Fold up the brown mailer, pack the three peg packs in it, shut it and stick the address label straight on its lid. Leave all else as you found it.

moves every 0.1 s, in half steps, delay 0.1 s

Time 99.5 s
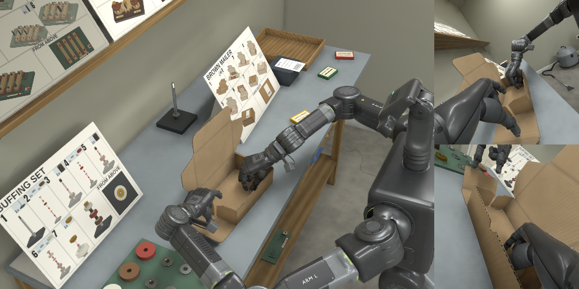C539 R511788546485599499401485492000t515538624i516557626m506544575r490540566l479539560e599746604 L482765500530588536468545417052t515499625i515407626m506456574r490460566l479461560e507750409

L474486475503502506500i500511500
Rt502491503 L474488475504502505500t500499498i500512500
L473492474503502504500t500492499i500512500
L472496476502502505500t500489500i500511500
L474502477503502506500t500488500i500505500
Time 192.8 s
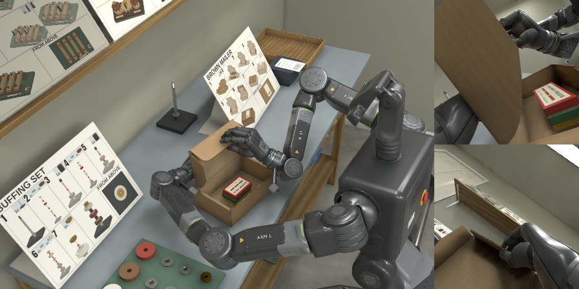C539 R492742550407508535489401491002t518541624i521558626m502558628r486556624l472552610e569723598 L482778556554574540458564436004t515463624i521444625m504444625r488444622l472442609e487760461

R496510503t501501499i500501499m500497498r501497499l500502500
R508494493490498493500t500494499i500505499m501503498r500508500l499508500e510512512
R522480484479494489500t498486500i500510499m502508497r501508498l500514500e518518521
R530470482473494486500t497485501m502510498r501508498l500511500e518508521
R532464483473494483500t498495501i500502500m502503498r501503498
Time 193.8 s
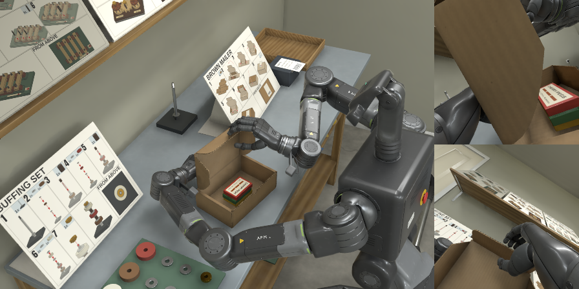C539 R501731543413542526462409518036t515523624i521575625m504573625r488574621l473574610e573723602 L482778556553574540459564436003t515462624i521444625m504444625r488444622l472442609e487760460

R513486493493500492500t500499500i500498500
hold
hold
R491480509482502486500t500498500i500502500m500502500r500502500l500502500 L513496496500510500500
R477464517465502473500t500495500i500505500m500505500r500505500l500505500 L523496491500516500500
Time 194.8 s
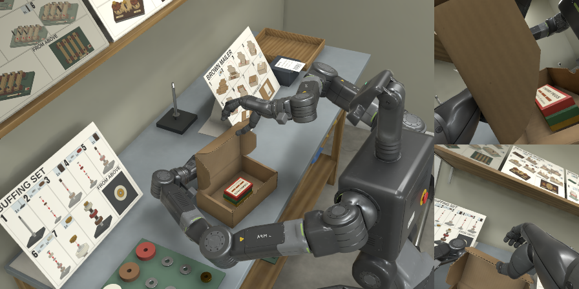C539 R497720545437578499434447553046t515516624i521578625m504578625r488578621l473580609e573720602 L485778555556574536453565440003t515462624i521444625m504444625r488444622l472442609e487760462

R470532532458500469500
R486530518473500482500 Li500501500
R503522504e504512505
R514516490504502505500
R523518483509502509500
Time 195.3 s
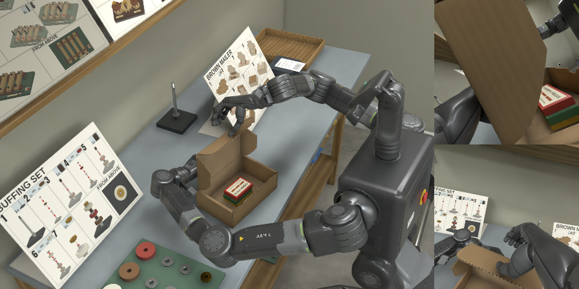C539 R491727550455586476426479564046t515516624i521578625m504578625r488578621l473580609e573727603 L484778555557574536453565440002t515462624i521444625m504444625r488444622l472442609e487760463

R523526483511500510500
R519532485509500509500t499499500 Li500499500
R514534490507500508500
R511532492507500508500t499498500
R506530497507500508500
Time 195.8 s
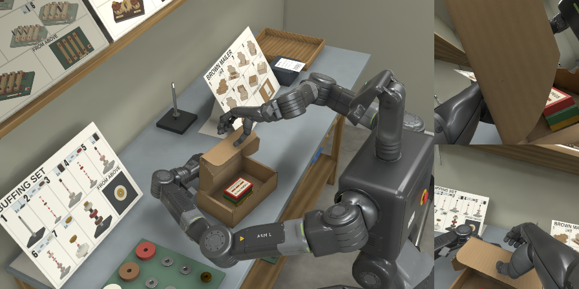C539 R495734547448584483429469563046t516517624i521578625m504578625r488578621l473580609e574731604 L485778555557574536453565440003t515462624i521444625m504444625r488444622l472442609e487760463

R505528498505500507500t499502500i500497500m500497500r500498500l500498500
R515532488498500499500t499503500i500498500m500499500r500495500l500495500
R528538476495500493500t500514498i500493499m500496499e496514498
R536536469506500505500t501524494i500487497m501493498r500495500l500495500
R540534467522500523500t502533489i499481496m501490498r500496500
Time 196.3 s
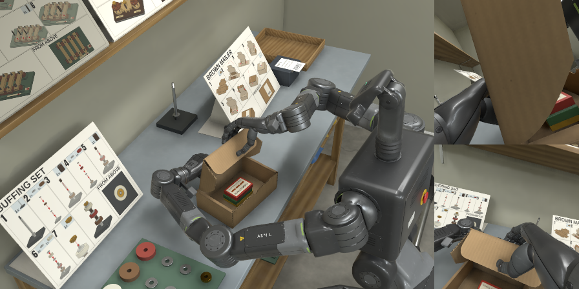C539 R499743544447583484429467562040t516521624i521576625m504576625r488575621l473576609e574736604 L485778555557574536453565440003t515462624i521444625m504444625r488444622l472442609e487760463

R540536467529500531500t501524492i499485497m500493499
R536540469528500533500t499510497m500491498r500497500l500496500
R534544473528500533500t498498502i500492499m500495500l500494500e483518480
R530544477529500531500t498494503i500495500m500497500l500494500e482514479
R518530487519500519500t498493503i500498501m500499501
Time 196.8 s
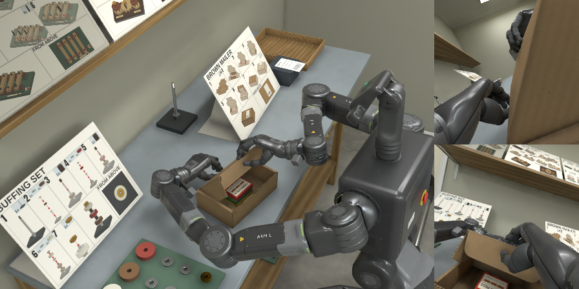C539 R507752536427568501442437551012t517540620i521566624m504567624r488570621l473570609e571740600 L485778555556574536453565440003t515462624i521444625m504444625r488444622l472442609e487760463

Rt498494502i500498500m500499500l500497500
Rt498496501i500499500 Li500501500
R499500502500500500500t498497501i500500499
Rt498497501i500501500
Rm500500501
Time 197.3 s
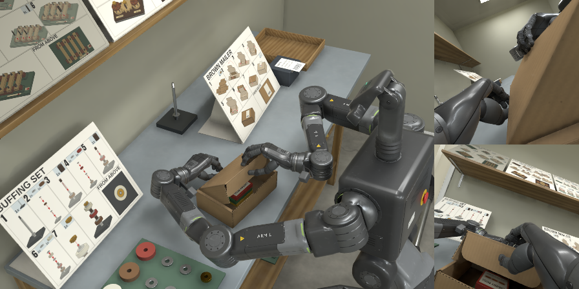C539 R509755535421561506447428546020t516531623i521566625m504567625r488569621l473566610e569742599 L485778555557574536453565440003t515462624i521444625m504444625r488444622l472442609e487760463

Rt499498500
R501500503
Ri500501500m500500499r500501500
Rt499499500
hold
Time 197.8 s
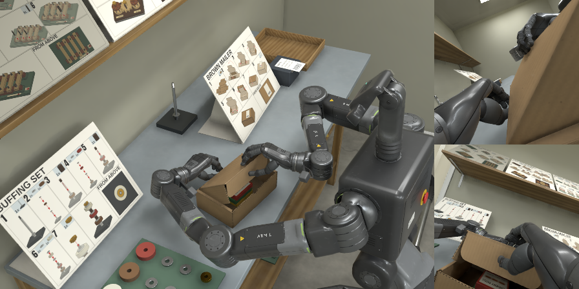C539 R509755535421561506447428546024t516528624i521567625m504567625r488569621l473566610e569742599 L485778555557574536453565440002t515462624i521444625m504444625r488444622l472442609e487760463

R503510499
R508528493503502504500t500499500m500501501l500501500
R509538491t500499500i500501500m500502501r500501500l500502500
R507536495t500498500i500502500m500503500r500502500l500503500 Li500499500
R504530497m500502500r500501500e504532497
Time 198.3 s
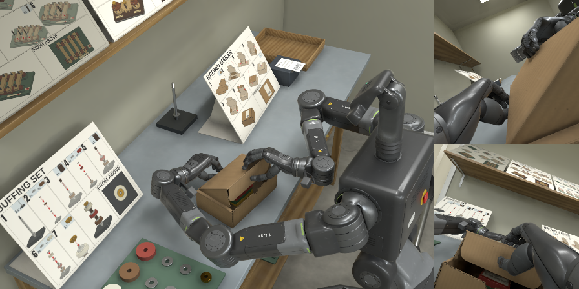C539 R511759533420560507449427545027t517526624i521568625m504569625r488570621l473567610e569745597 L485778555556574536453565440002t515462624i521445625m504444625r488444622l472442609e487760463

R503522499i500501500m500501500r500499500l499500500e507534499
R506516497507496495500t499494500i500505500m500506500r500504500l500506500e510528503
R514508494520492488500t498492500i500506500r500506500l498511499e509516505 Li501500501
R520502492526490484500t497492500m500504500r500506500l499510499e504502505
R522498489525488482500t497494500l500504500e498482504
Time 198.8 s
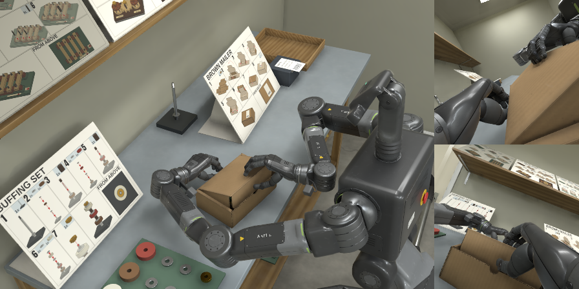C539 R513765532423563508444427539040t517520624i521574625m504576625r488575621l473575609e570752597 L484778555557574536454565440003t515462624i521444625m504444625r488444622l472442609e487760463

R521498491523486474500t498498501r500500501e498468508
R515498497520484465500t500501501r500499500e505462516 Li499501499
R511502501511482458500e514454525
R508506502499480454500t500504499m500499499r500495500l500495500e524458533
R511516501495484461500t500508499i500496500m500498500r500495500e523478525
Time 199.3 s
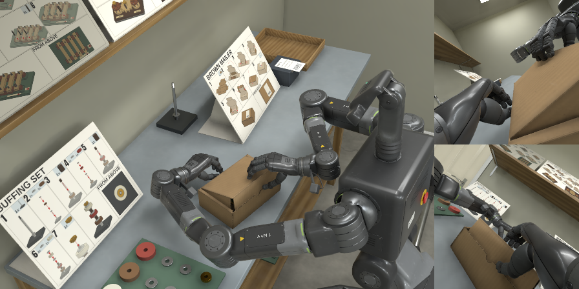C539 R517766531441580512422439517045t515517625i521578625m504577625r488577622l473579609e571744600 L485778555557574536453565440002t515462624i521445625m504444625r488444622l472442609e487760463

R512526499496490473500t500500499i500498500m500499500r500501500l500501500
R509532496498494487500t500497500i500498500m500499500
R506530497498498495500
R505522498 L499474493498492504500
L493438483497482510500e486468445
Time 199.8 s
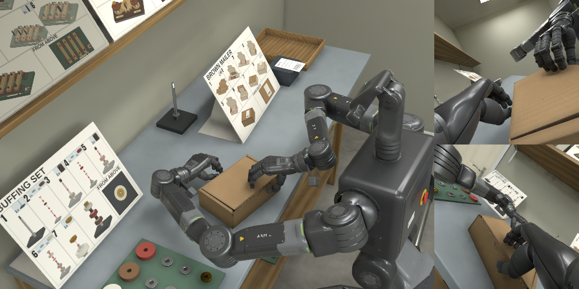C539 R519773530458591505410458511043t515518624i521576625m504577625r488577622l473579609e574743603 L485778555557574536453565440002t515462624i521445625m504444625r488444622l472442609e487760463

R504478505 L482422461497474514500e484458417
R508438515m500498500 L474432437497472514500e490462402
R513412532 L469452421496472512500e500472396
R518410548 L467464415495474513500e509474396
R518434543m500501500 L467474415497474514500e516474400
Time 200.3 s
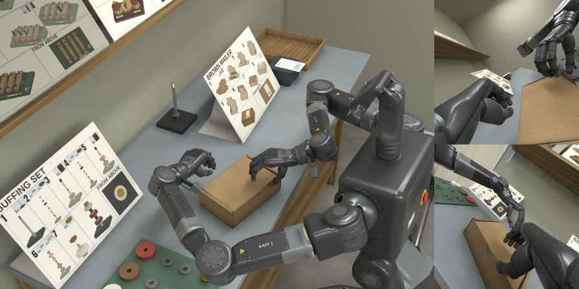C539 R521764533458591505410458511043t515517624i521576625m504576625r488577622l473579609e577737606 L478764543540581544461558428002t515462624i521445625m504444625r488444622l472442609e485752441

R511468522 L470478414497474514500
L470482410495472513500
L471486408496472512500
L481490433497480510500
L495496470
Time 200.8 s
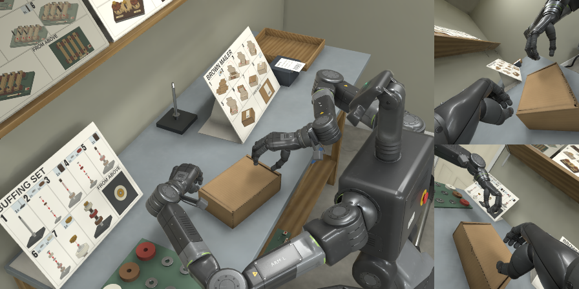C539 R523755538458591505410458511044t515517624i521576625m504576625r488577622l473579609e582732610 L469759519517586548474551418002t515462624i521445625m504444625r488444622l472442609e492745415

hold
L503498504
hold
R503498499
L503496499
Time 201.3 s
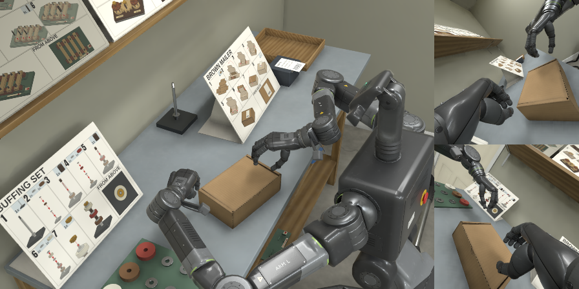C539 R523756539458591505410458511044t515517624i521576625m504576625r488577622l473579609e582732611 L467759516514587548476550417002t515462624i521445625m504444625r488444622l472442609e494744411

L503496499
hold
hold
R507492542498510495500t500503500i500497500m500497500r500497500l500498500
R512486585498520490500t500509500i500492500m500491500r500491500l500492500e563486540
R515480609497518489500t500511500i500489500m500488500r500488500l500489500e592484548
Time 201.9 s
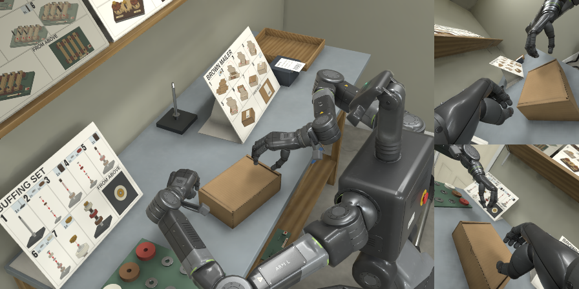C539 R523755541460591506410459513042t515518624i521575625m504576625r488576622l473578609e584732612 L467758515514587548476550417002t515462624i521445625m504444625r488444622l472442609e494744411

R515480609497510489500t500511500i500489500m500489500r500489500l500490500
R517484610498506487500t500503500i500495500m500495500r500495500l500496500
R519486607498504487500t500502500i500497500m500497500r500497500l500496500
R521486606497506489500t500499500m500499500
R526488606498506490500t501507498i500496499m500498499
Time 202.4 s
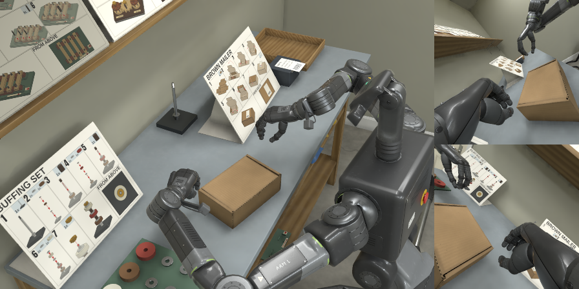C539 R527752570471595507408470524019t515529624i521563625m504563625r488563622l473567610e611731623 L467758516514587548476550417002t515462624i521445625m504444625r488444622l472442609e494744411

R531492604499506493500t500501500i500499500m500499500e593496508
R536494604498506495500t500503500i500498500m500499500
R537496603499506497500t501510497i500495498m500497499
R539498602498506499500t500499500i500501500m500499500
R542500601500506500500t499497501m500501500
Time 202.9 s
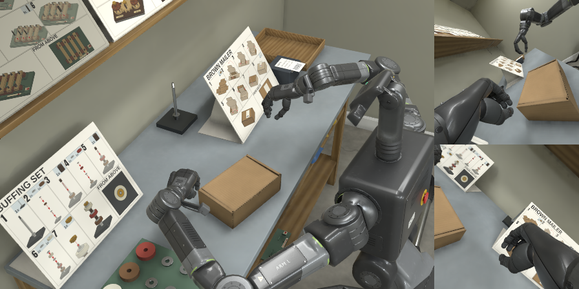C539 R535750598477597507407476529010t516535623i521559625m504561625r488562622l473564610e635731625 L467758515514587548476550417002t515462624i521445625m504444625r488444622l472442609e494744411

R544500602501506498500
R546500598501506498500
R547502597500506500500
R547504597500506500500
R548504597499506497500
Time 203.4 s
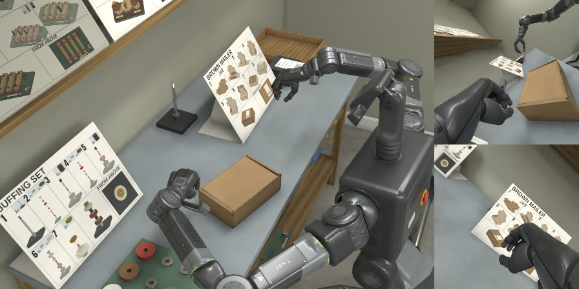C539 R546751625479597508409477534015t515532624i521561625m504561625r488562622l473564610e653733621 L467758516514587548476550417002t515462624i521445625m504444625r488444622l472442609e494744411

R550504598499506497500
R550506594500506500500
R552506595503506504500
R555506594505506507500
R557508593508506515500
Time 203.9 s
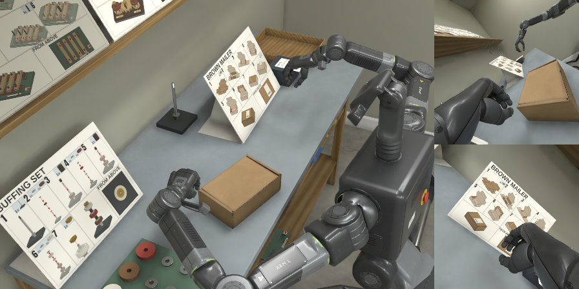C539 R559752651479597508410478539015t515532624i521561625m504561625r488562622l473564610e663733618 L468758516514587548476550417002t515462624i521445625m504444625r488444622l472442609e494744411

R558510591509506521500
R558510591511506522500
R558510591511506522500
R557512590511506522500
R557512590511506522500
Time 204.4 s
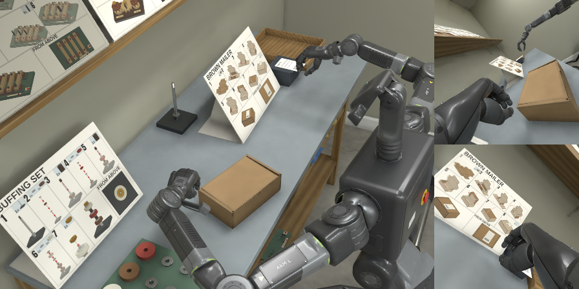C539 R573755676464592517418460540015t515532624i521561625m504562625r488562622l473564610e672732613 L468758516514587548476550417002t515462624i521445625m504444625r488444622l472442609e494744411

R556514592511506522500
R550516589514506521500
R538518578514504521500
R523518564512502520500
R500516543507502513500
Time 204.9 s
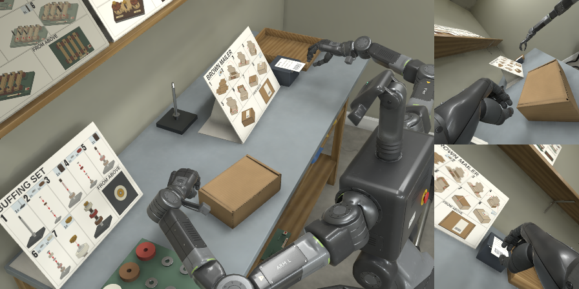C539 R586759700448581528430441539015t515532624i521561625m504562625r488562622l473564610e670734614 L468758516514587548476550417002t515462624i521445625m504444625r488444622l472442609e494744411

R484514526
R484506510
hold
hold
hold
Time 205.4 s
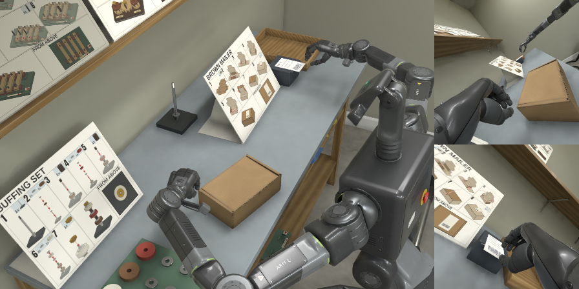C539 R584763707444577531433436538015t515532624i521561625m504562625r488562622l473564610e664738617 L468758516514587548476550417002t515462624i521445625m504444625r488444622l472442609e494744411

hold
L501498498
R499498497
R497496496
hold
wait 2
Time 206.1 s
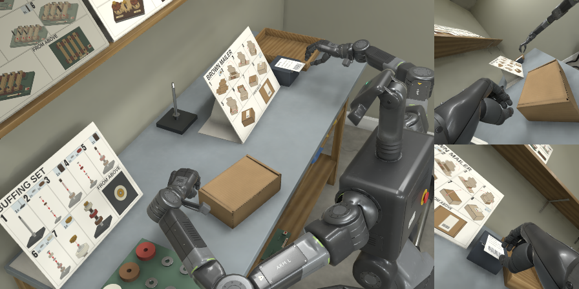C539 R584762707444577531433436538015t515532624i521561625m504562625r488562622l473564610e664738617 L468758516514587548476550417002t515462624i521445625m504444625r488444622l472442609e494744411

R495518502
R486536506
R477542510
R473534513
R470522514
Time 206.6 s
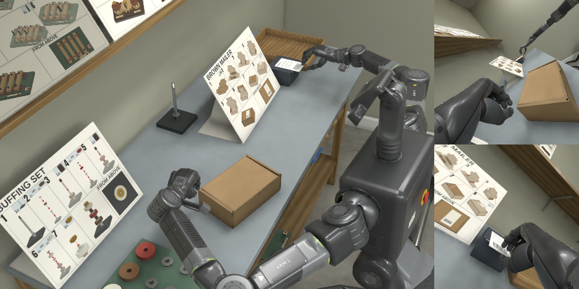C539 R581770709444577531433436538015t515532624i521561625m504562625r488562622l473564610e660741618 L468758516514587548476550417002t515462624i521445625m504444625r488444622l472442609e494744411

R472510515
R477500510e469518508
R483498507t500502500i500498500m500498500r500497500l500497500e478516504
R495496502t500505500i500496500m500496500r500495500l500495500e491510500
R504490497i500496500m500496500r500495500l500494500
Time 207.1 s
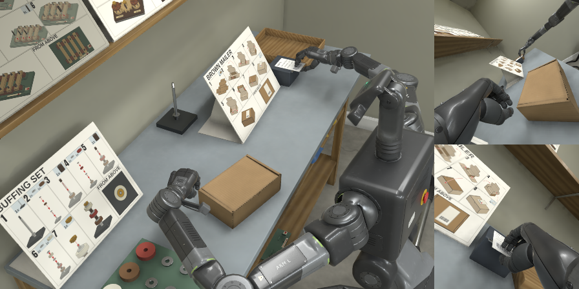C539 R575773712444577531433436538014t515531624i521560625m504561625r487561622l473563610e652745621 L468758516514587548476550417002t515462624i521445625m504444625r488444622l472442609e494744411

R507490495t501500500i500496500m500502500r500495500l500494500
R505490496t500497500i500496500r500495500l500494500
Rt500499500i500498500m500501500
Rt501515496i499494498m500495499l500499500
Rt503530488i499488494m500490497
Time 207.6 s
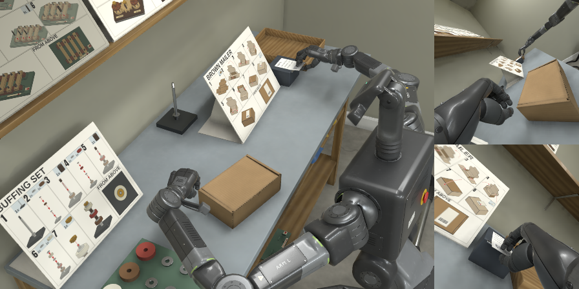C539 R575771712444577531433436538009t515534624i521555625m504560625r487553622l473554610e653745621 L468758516514587548476550417002t515462624i521445625m504444625r488444622l472442609e494744411

Rt505536481i499482490m500489495
R501500498t504528484i499480490r501491496
R504502497i500479490m501490496l500499500
R508498497t505526486
R510490494
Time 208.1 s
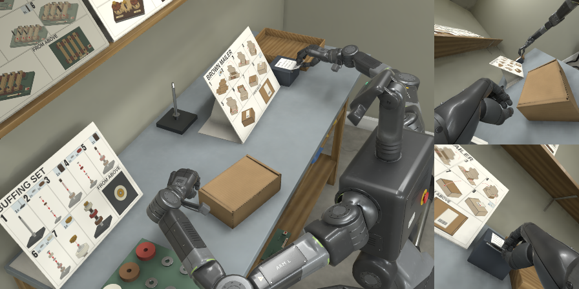C539 R575770712443576532434435537000t515544622i520555624m504556624r487554622l473554610e653745621 L468758516514587548476550417002t515462624i521445625m504444625r488444622l472442609e494744411

R514484491t504527485i499479490m501490495r502491496l500499500e517498493
R517476489e520498492
R521460486e524490492
R524438483500500500500t503525487i498478489m500491496r500500501
R526420484
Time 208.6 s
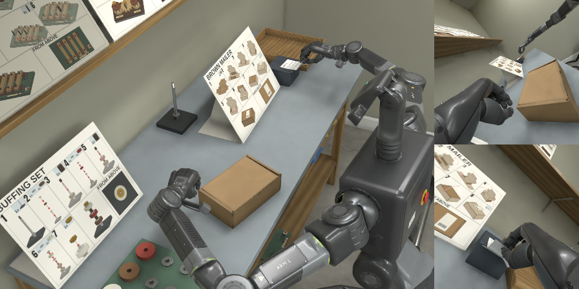C539 R579764710444577531433436538000t516546621i521555625m505555624r489545618l473553610e657744619 L468758516514587548476550417002t515462624i521445625m504444625r488444622l472442609e494744411

R522420484
R513448489m501489494r500499500
R505480496
hold
Rt502524487r500502500
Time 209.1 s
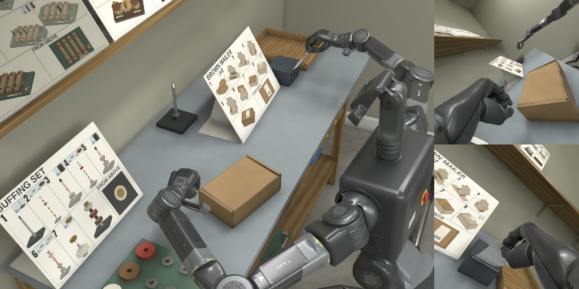C539 R583751708444577531433436538000t516546621i522554625m505555625r488546620l473553610e663738618 L468758516514587548476550417002t515462624i521445625m504444625r488444622l472442609e494744411

hold
hold
Rm499488493r500499500e503486499
hold
Re502486501
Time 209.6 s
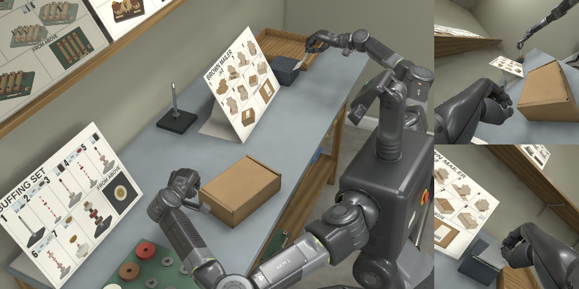C539 R583751708444577531433436538000t516546621i522554625m504555625r488548620l473553610e662738618 L468758516514587548476550417002t515462624i521445625m504444625r488444622l472442609e494744411

hold
Re504482500
hold
Rt503523488
Re502490501
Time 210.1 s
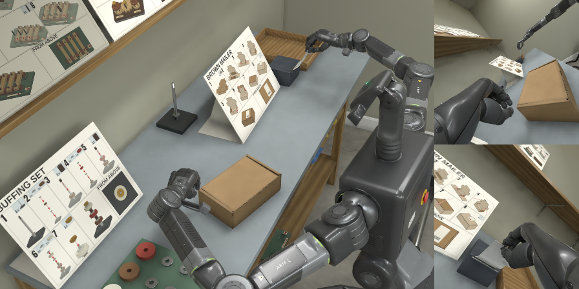C539 R583751708444576531433436538000t516546621i522554625m503555624r488547620l473553610e663734618 L468758516514587548476550417002t515462624i521445625m504444625r488444622l472442609e494744411

hold
Re502486501
hold
Re502486501
hold
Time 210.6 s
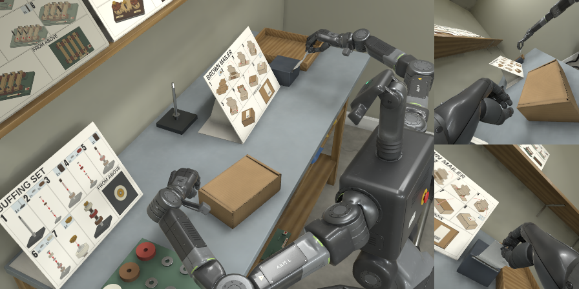C539 R583751708444577531433436538000t516545622i522554625m503555624r488547620l473553610e663731618 L468758516514587548476550417002t515462624i521445625m504444625r488444622l472442609e494743411

hold
Ri497478488m502488492
hold
hold
R505464469500502500500t502522488m499488493
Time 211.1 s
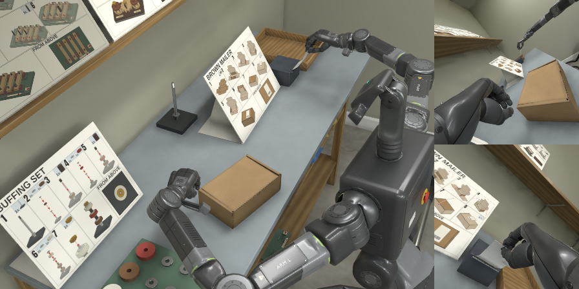C539 R583751708444577531433436538000t516545622i521554625m506555624r488547620l473553610e663730618 L468758516514587548476550417002t515462624i521445625m504444625r488444622l472442609e494743411

R506436437
R490438411497504496500
R471464399494504490500
R457480396491502486500
R453488399490502484500e514510490
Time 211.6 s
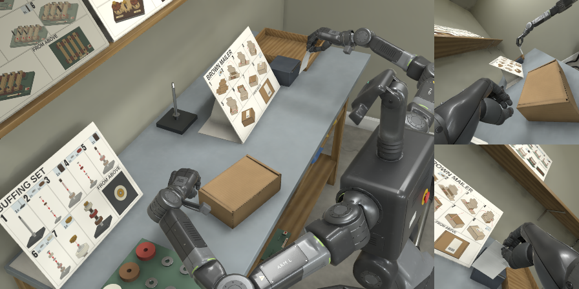C539 R580741689448580531432440541000t515545621i521554625m502554623r488547620l473553610e674732612 L468758516514587548476550417002t515462624i521445625m504444625r488444622l472442609e494743411

R453494399490504484500e505506496
R453494399490504486500e497500501
R453492399493504492500t503522489i499477488e495496502
R452496398497504496500e494498503
R451496400
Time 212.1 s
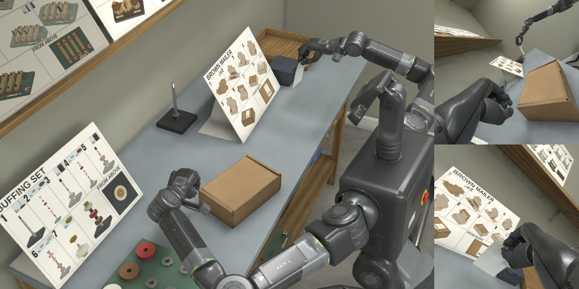C539 R568740662459587527427451547000t515545621i520554625m502554623r488547620l473553610e675732611 L468758516514587548476550417002t515462624i521445625m504444625r488444622l472442609e494744411

R449496399499502502500
R449498399499502502500
R448500401501504503500
R446500400503504506500e457476523
R447500402505502512500t502522490m503488493e454470523 Le501494498
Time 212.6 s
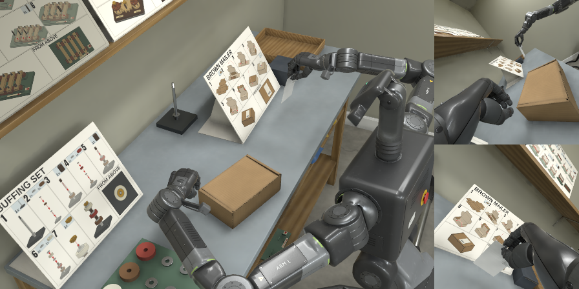C539 R554739636458586529429449549000t515545622i520554625m502554623r488547620l473553610e670730614 L468758516514587548476550417002t515462624i521445625m504444625r488444622l472442609e494744411

R445500402507500517500
R444502403508500520500
R441504406508500520500t501522489m497489494
R439504409509502518500e386472528
R437504409509500518500e369472522
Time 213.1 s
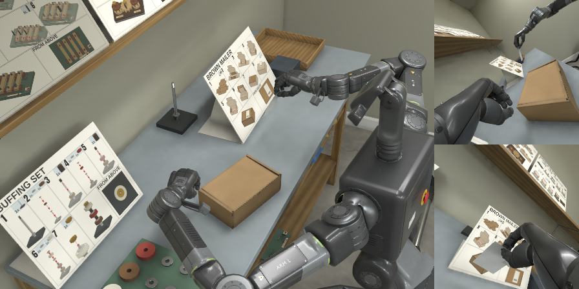C539 R539740611446576535439435546000t515544622i520553625m505554624r488547620l473553610e653723621 L468758516514587548476550417002t515462624i521445625m504444625r488444622l472442609e494743411

R437504409508500520500t503523488m501488493e356480513 Le500502500
R436506410508500520500e349492500
R435504412510500519500e342496483
R434506414510500519500e343506468
R434506411508500520500e350510455
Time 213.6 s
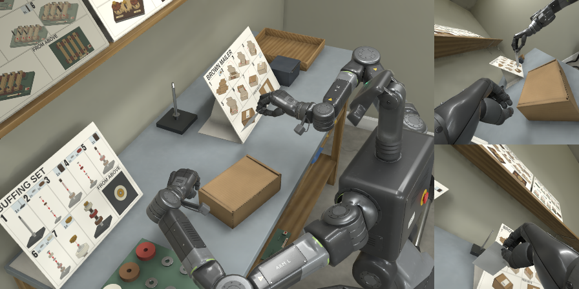C539 R521741588434562541451422540000t514544622i520553625m503554623r488547620l473553610e615719623 L467758516514587548476550417002t515462624i521445625m504444625r488444622l472442609e494743411

R434508414509500518500e361518443
R436504415510502519500e374518439
R446506427509500518500e396520435
R456504441509500518500e423516444
R467504456506500514500e444514455
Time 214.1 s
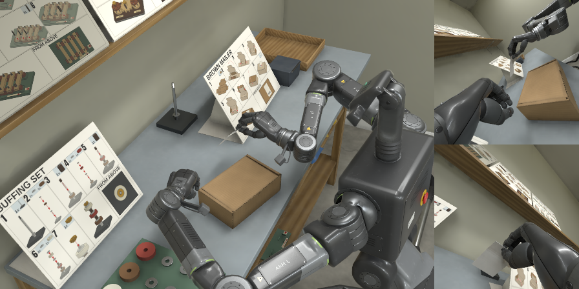C539 R504742566425547546466412534000t514544622i520553625m503554623r488547620l473553610e580723608 L467758515514587548476550417002t515462624i521445625m504444625r488444622l472442609e494743411

R476500467
R489500483501500503500
hold
Rt503522489
hold
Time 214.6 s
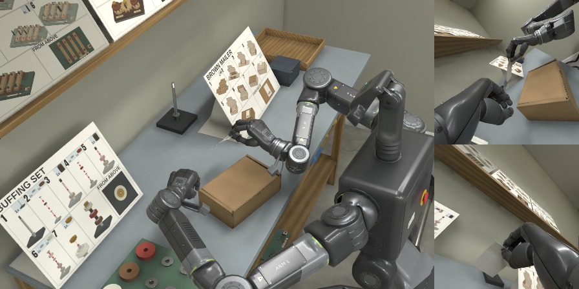C539 R499743560423542547471410532000t514544622i520553625m503554623r488547620l473553610e572725601 L467758515514587548476550417002t515462624i521445625m504444625r488444622l472442609e494743411

hold
hold
R504498502
R505498503
R505498503
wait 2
